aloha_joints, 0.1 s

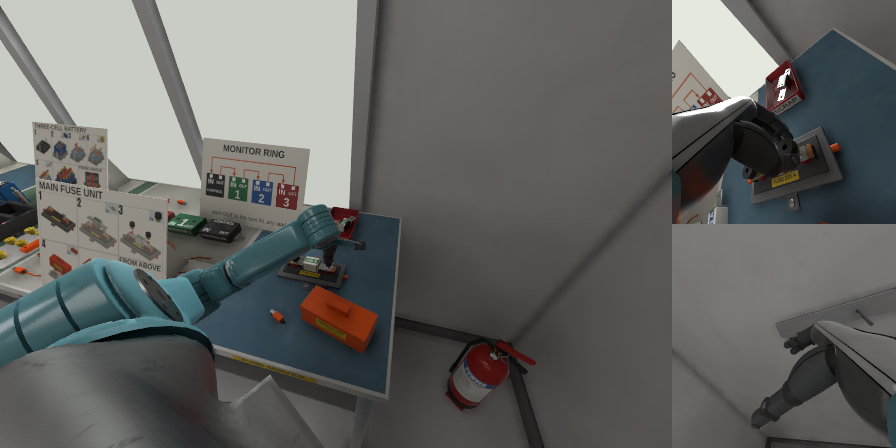R joints 59 61 -39 137 21 -98 140, 522 -306 358, 84 31 -44, 34 -94 -1, 96, tips 15 -12 123, 21 106 124, 4 106 125. L joints 14 43 -9 120 14 -99 62, 443 400 74, -1 0 -100, -71 -70 1, 19, tips 15 -30 124, 22 -64 125, 4 -65 125. Torso joints 343. Base. Head 44 38. Camera 118 60 562, 57 55 -61, 69 -72 0
[0.249, 0.753, -0.149, 2.089, 0.238, -1.730, 1.088, 0.20, 0.015, -0.030, 0.124, 0.022, -0.064, 0.125, 0.004, -0.065, 0.125, 1.032, 1.067, -0.676, 2.400, 0.369, -1.702, 2.451, 1.00, 0.015, -0.012, 0.123, 0.021, 0.106, 0.124, 0.004, 0.106, 0.125, 0.343, 0.000, 0.000, 0.000, 0.767, 0.662]

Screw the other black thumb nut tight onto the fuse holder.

[0.238, 0.750, -0.153, 2.080, 0.228, -1.709, 1.089, 0.05, 0.016, -0.046, 0.119, 0.021, -0.053, 0.121, 0.005, -0.058, 0.123, 1.034, 1.065, -0.677, 2.398, 0.368, -1.702, 2.449, 1.00, 0.015, -0.012, 0.123, 0.021, 0.106, 0.124, 0.004, 0.106, 0.125, 0.343, 0.000, 0.000, 0.000, 0.766, 0.662]
